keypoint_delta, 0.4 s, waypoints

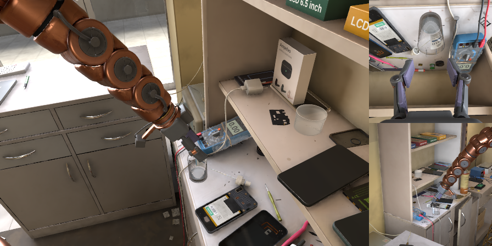R -2 457 482, 49 86 11, -23 0 97, 61. Camera 1266, -5 61 79, 100 8 0

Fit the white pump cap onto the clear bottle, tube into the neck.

R557474495421525489480519453
